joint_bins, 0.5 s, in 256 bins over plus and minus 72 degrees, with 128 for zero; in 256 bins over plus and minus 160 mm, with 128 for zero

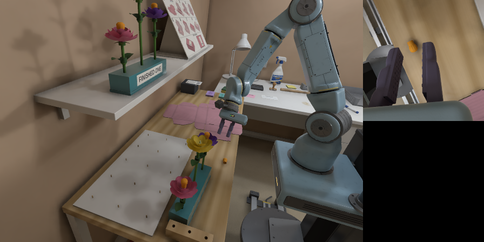R joints 35 26 37 136 49 30 41, 426 87 128, 13 59 -79, 97 -23 -1, 25. Torso joints 481. Base. Camera 390 753 535, 25 -83 -50, -95 -32 6

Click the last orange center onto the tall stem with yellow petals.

136 156 128 125 109 130 103 88 128 128 128 128
